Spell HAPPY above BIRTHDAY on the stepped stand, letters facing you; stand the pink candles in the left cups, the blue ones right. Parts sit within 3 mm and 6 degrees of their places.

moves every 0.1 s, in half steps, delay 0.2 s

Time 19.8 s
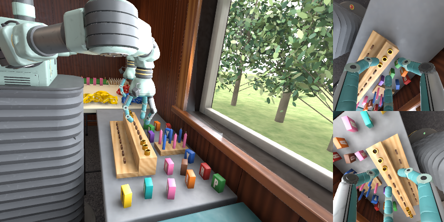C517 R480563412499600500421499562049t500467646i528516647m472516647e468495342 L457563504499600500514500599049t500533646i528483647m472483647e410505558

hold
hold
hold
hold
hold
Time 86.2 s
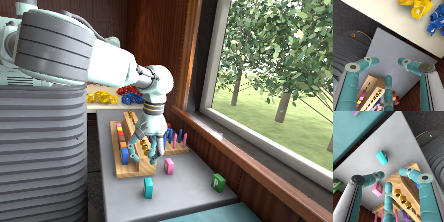C517 R491584379499600500431499573033t500481646i531518647m484510646e455506322 L412559560500600500520500598049t500533646i528483647m472483647e344506580

R510532482
R502516494
hold
hold
hold
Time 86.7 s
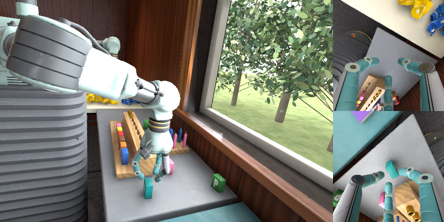C517 R495592372499600500432500573033t500481646i531518647m484510646e454509321 L412559560500600500520500598049t500533646i528483647m472483647e344506580

hold
R500508500
R500522500501500498500
R500532500
R499534502
R499530502
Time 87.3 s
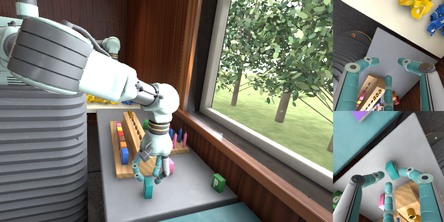C517 R495595373500600500432500573033t500481646i531518647m484510646e454510321 L412559560500600500520500598049t500533646i528483647m472483647e344506580

R497524500
hold
hold
R498500499
hold
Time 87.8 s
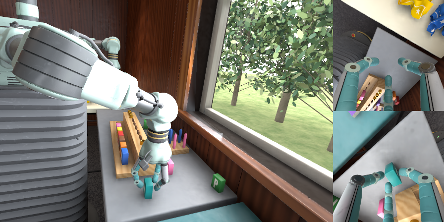C517 R495599373500600500432500573033t500481646i531518647m484510646e455512322 L412559560500600500520500598049t500533646i528483647m472483647e344506580

hold
Rt500505500i496498501m503498500
hold
Rt500505500m503498500
Ri495497500m503498500
Ri495497500
Ri495497499m501499500
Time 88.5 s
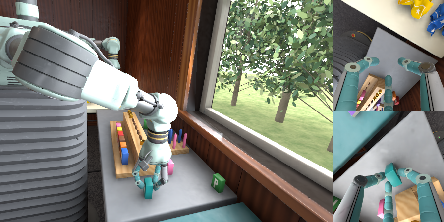C517 R495600373500600500432500573025t500486646i527516648m486508646e455512322 L412559560500600500520500598049t500533646i528483647m472483647e344506580

Rt500500501i494497500
Ri494497499m502500500
Rt500501501
Rt500502500m504501500
Rt500502499m504501499
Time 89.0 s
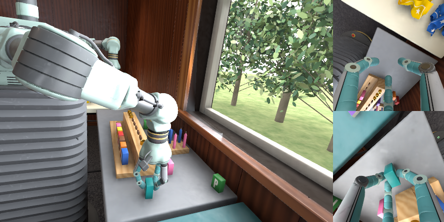C517 R495599373500600500432500573021t500486647i524514649m487506647e455512322 L412559560500600500520500598049t500533646i528483647m472483647e344506580

Rt500502498m505501498
hold
hold
R497478500
R497458500
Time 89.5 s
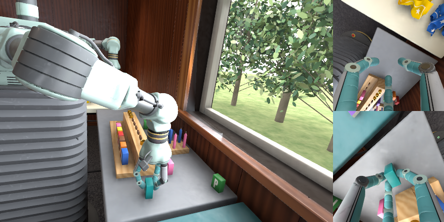C517 R495600373500600500432500573020t500487646i524514649m489507647e455512322 L412559560500600500520500598049t500533646i528483647m472483647e344506580

R499436502500498500500
R495422506
R487408525
R475398549500498500500
R464402576e526460529
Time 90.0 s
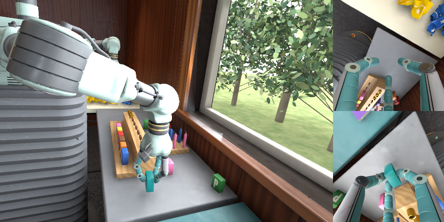C517 R495592373500600500432500573020t500487646i524514649m489507647e453509320 L412559560500600500520500598049t500533646i528483647m472483647e344506580

R453414596499496502500e538458542
R445430612499496502500e553462561
R441444620e560464575
R437456624499496502500
R436466626
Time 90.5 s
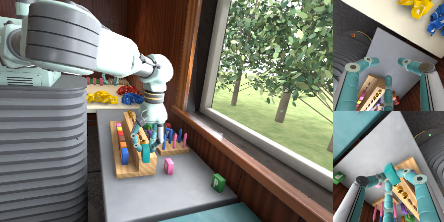C517 R487573390500600500430500572020t500487646i524514649m489507646e460501328 L412559560500600500520500598049t500533646i528483647m472483647e344506580

R435472627
R435480630502496501500
R435484630
R435490630502496501500e556492634
R435494630e549492643
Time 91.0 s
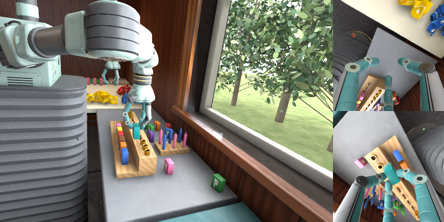C517 R476567413500600499429500570020t500487646i524514649m489507646e471497344 L412559560500600500520500598049t500533646i528483647m472483647e344506580

R435498630502496501500
R435500630
R435504630
R435508630502496501500
R436512629
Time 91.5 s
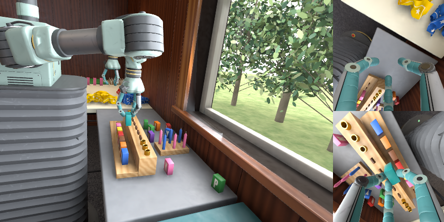C517 R464566439499600499427500569020t500487646i524514649m489507646e480496372 L412559560500600500520500598049t500533646i528483647m472483647e344506580

R435518627500496503500
R437526624
R441538617
R448550605500498500500
R463560571
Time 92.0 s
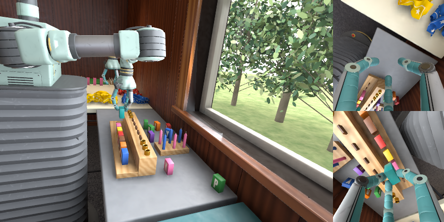C517 R450570468498600499426499567020t500487646i524514649m489507646e480501409 L412559560500600500520500598049t500533646i528483647m472483647e344506580

R478566539503498500500
R490566512
R496562502
R498548499
R500532497
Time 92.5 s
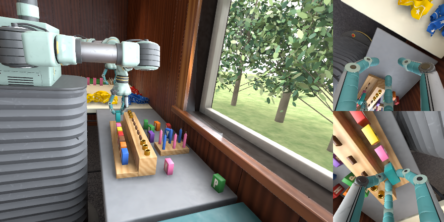C517 R444583480498600499425499566020t500487646i524514649m489507646e477511419 L412559560500600500520500598049t500533646i528483647m472483647e344506580

hold
R498506496
hold
hold
hold
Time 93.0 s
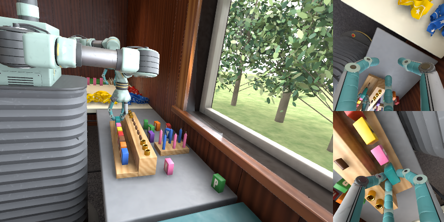C517 R444589480498600499425499566020t500487646i524514649m489507646e477514419 L412559560500600500520500598049t500533646i528483647m472483647e344506580

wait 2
R500502500497502500500
R500508500496504502500
R501512498496504502500
R500514497
R500514497
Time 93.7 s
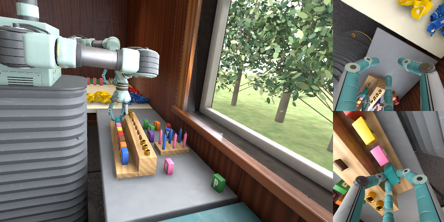C517 R444590480497600498426499567020t500487646i524514649m489507646e477514420 L412559560500600500520500598049t500533646i528483647m472483647e344506580

R498514499
hold
hold
hold
Rt500494500i505503500m496502500
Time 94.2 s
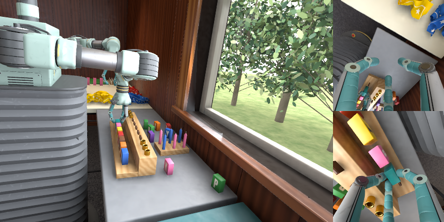C517 R444592480497600497426500568020t500487646i524514649m490506646e477516420 L412559560500600500520500598049t500533646i528483647m472483647e344506580

Rt500495499
Rt500495499
Rt500497500i504502500m496503500
Rt500499501i502501499m498502500
Rm498501500
Ri500500499
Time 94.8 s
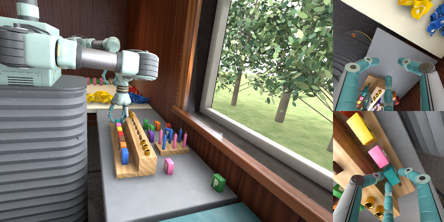C517 R444593480497600497426500568032t500481646i530517649m485509646e477516420 L412559560500600500520500598049t500533646i528483647m472483647e344506580

Ri500500499
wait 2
R500470497
R505442497500498500500
R532418502501492498500
R561412508501486498500
R595430516501482498500
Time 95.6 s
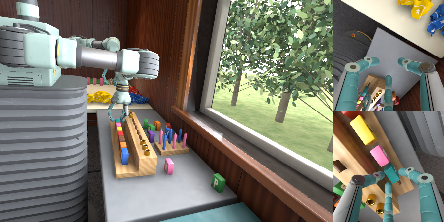C517 R445589480497600497426500567033t500481646i530517647m484510646e477514420 L412559560500600500520500598049t500533646i528483647m472483647e344506580

R617454521501480498500
R632484522503478497500
R636506523504478498500
R633528523504478498500
R623546520503478497500
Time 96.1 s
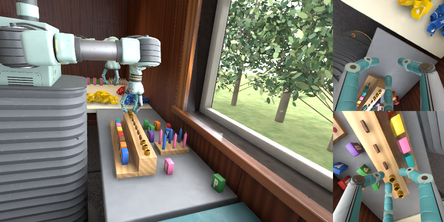C517 R463578483498600498419500559033t500481646i530517647m484510646e478504417 L412559560500600500520500598049t500533646i528483647m472483647e344506580

R597560514503482497500
R568564509503486497500
R537552502503490497500
R517534501
hold
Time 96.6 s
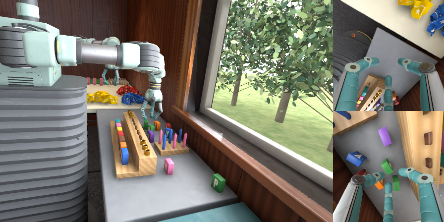C517 R486588488499600499412499547033t500481646i530517647m484510646e477512421 L412559560500600500520500598049t500533646i528483647m472483647e344506580

R500506497
hold
hold
hold
hold
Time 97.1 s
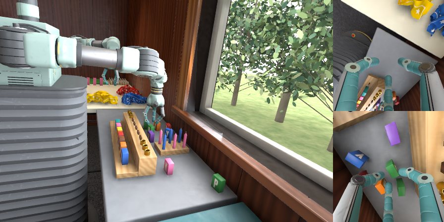C517 R488591488500600500411500545033t500481646i530517647m484510646e477513421 L412559560500600500520500598049t500533646i528483647m472483647e344506580

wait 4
R498510496
R497522497
R497534497
R498536499
R498532499
R498526499
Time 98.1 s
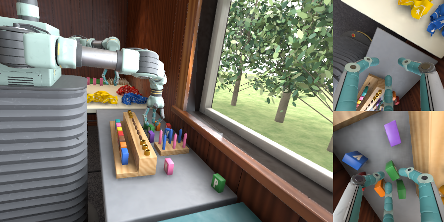C517 R487595488500600500411500545033t500481646i530517647m484510646e476516421 L412559560500600500520500598049t500533646i528483647m472483647e344506580

hold
hold
R498500496
hold
hold
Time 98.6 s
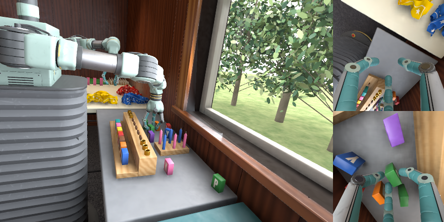C517 R488599488500600500411500545033t500481646i530517647m484510646e476519422 L412559560500600500520500598049t500533646i528483647m472483647e344506580

hold
Rt500505500i495497500m504498500
Ri496498501
Ri496498501
Ri496498500m502498500
Ri495497500
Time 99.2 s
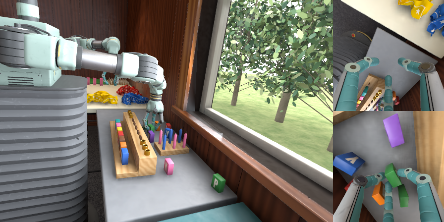C517 R487600488500600500411500545024t500486646i527516648m487508646e476519421 L412559560500600500520500598049t500533646i528483647m472483647e344506580

Ri495497499
Rt500501500i495497499m502500500
Ri494496499
R498498499t500502500m504500500
Rt500503500m505501500
Rt500504500m506501500
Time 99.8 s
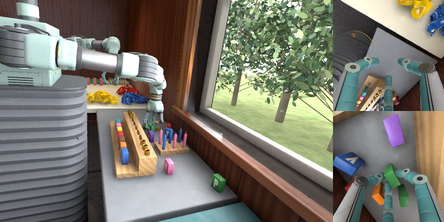C517 R488599488500600500411500545021t500486647i524514648m487506647e476519421 L412559560500600500520500598049t500533646i528483647m472483647e344506580

Rm506501499
hold
hold
R497470495500502500500
R494442488500504500500
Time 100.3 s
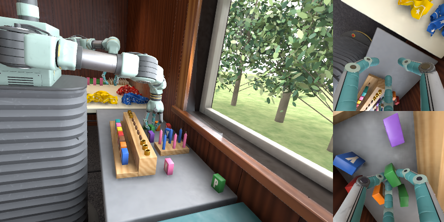C517 R488599488500600500411500545020t500488648i525514649m489507648e476519422 L412559560500600500520500598049t500533646i528483647m472483647e344506580

R485410465500512500500
R471394438499518502500
R458396412499522502500
R449406391499524504500
R444422379499526504500
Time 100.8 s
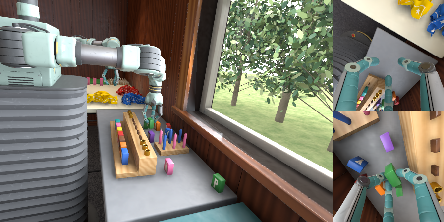C517 R484584481500600500415500552020t500488648i525514649m489507648e479508412 L412559560500600500520500598049t500533646i528483647m472483647e344506580

R440438374499526504500
R444462385497522503500e507472397
R453484405497518503500e503486417
R469502436
R484510466
